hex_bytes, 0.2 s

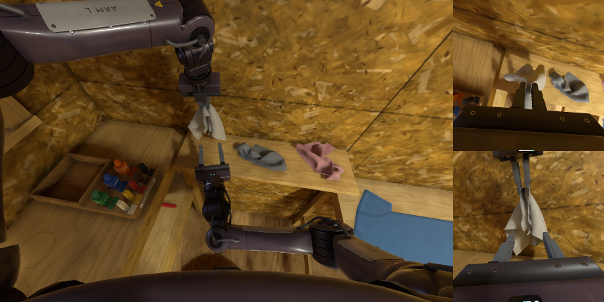R -56 483 393, -12 -22 97, 99 -1 12, 55. L -73 367 483, 0 95 32, 100 0 1, 11. Base. Head 0 52. Camera 1635, 0 79 62, 100 0 0

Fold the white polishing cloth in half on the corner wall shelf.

7F47C18157C985B8118008058157EA8157F87D5F1F800800800800800
